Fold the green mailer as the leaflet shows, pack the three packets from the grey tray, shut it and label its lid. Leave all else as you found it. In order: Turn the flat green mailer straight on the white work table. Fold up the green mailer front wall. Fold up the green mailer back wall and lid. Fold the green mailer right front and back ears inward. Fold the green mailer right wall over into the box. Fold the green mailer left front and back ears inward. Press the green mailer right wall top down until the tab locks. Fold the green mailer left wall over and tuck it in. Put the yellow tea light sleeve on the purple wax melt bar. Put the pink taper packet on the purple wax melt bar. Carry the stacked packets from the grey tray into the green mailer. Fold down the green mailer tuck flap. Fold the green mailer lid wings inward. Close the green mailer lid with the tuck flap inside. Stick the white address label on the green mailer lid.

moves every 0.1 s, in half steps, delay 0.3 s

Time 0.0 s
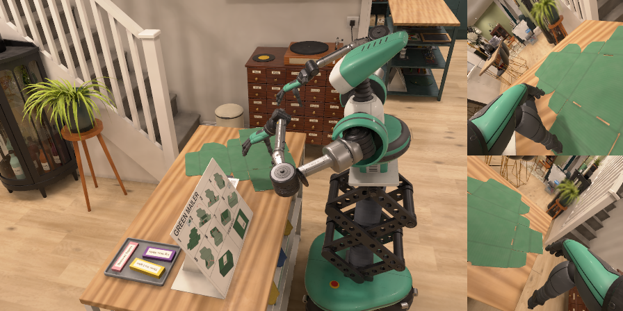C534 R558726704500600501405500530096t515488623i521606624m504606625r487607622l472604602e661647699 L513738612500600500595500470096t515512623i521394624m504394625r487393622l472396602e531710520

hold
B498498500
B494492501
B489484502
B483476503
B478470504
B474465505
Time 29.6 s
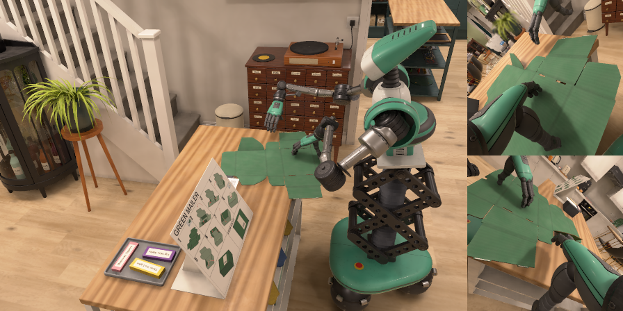C534 R547765713496600491461490408096t515463606i521629607m504631608r487631605l469625583e632728726 L576767648504600497584495446096t515502624i521386617m504388620r487383616l472386595e579731552

R605494457479500506500 L474498478499540499500i500496502m500496501l500503502
R606498470473500509500 L475498479499538499500t500515497i500493497m500496500
R605506487467500512500 L475496479500538497500t500488503i500504501m500503501r500502501l500501501
R600516502466500513500 L477496478500538497500t500500501i500504503m500504503r500504502l500503502
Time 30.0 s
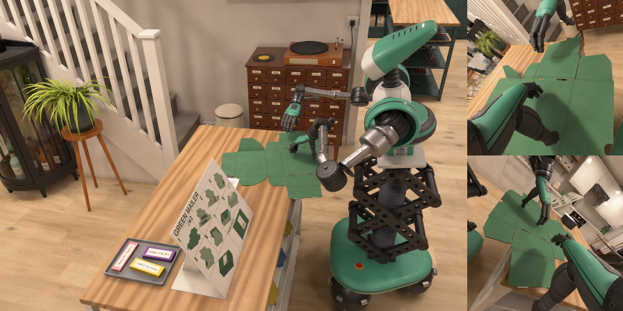C534 R567764703489597478461475411096t515463606i521629607m504631608r487631605l469625583e657735730 L571765644504600494566493425096t515504624i521386618m504390622r487386618l472390598e578726544

R594538511470500512500 L474496478499538499500i500507506e498470472
R589560516476500509500 L475496479499540499500t500502499i500498499m500501500r500502501
R581578517480500508500 L474496478499540499500t500501500i500503501m500502501r500502501l500501501
R572588518484498506500 L475496479500538500500t500499501i500507503m500504501r500504501l500503502
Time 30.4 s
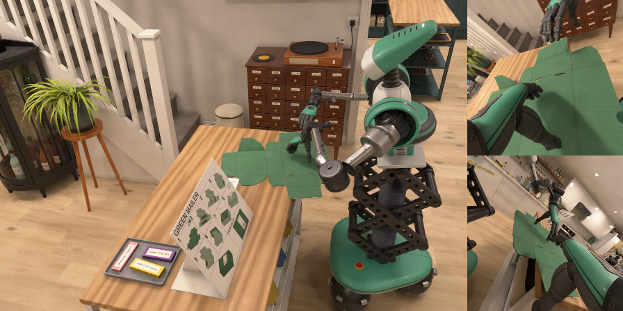C534 R587765700481589458464454419096t515463606i521629607m504631608r487631605l469625583e681736728 L566764639503600492544492411096t515509624i521387620m504391624r487390620l472393600e579721537

R551600510486498505500 L475496479500538500500t500495501m500502500
R527606500487500504500 L477498481499536499500t499500500i500501501m500501500r500501501l500501501
R509598475490502504500 L484508485499524499500t499500500i500501500m500501500r500501500l500501500
R502580449494502503500e493528469 L493516493t500502500i500502501r500501500
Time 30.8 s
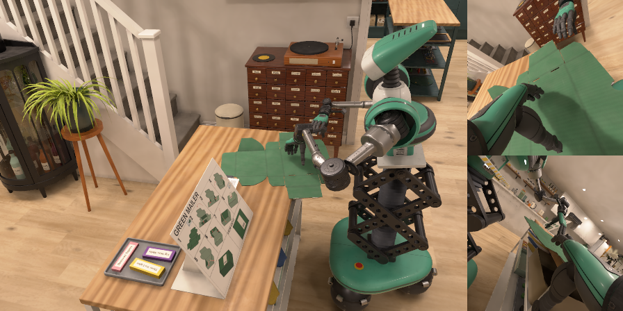C534 R602781703476581447468442426096t515463606i521629607m504631608r487631605l469625583e693740719 L561764635501600491518491402096t515511623i521393623m504395625r487394621l472396602e578716533

R500550418499504501500e513518464 L501522499500502500500i500502501
R501524398500506500500e531512457 L500524500
R501504390500508500500e541508451 L500522500
R501498387500510500500e541506451 L501524499
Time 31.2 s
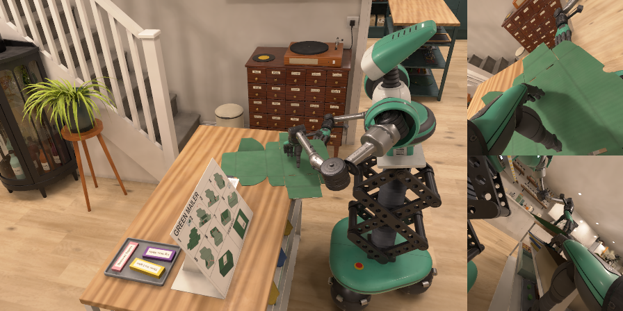C534 R604799696473577441468436430096t515463606i521629607m504631608r487631605l469625583e691747712 L558765633501600490504490401096t515510624i521395624m504396625r487395621l472397603e578715532

R501492387500510500500 L503522497m500499501l500499500
R501488395500510500500
R502472435500504500500 Lm500498502
R504452477501496499500 Lm500497503l500501501
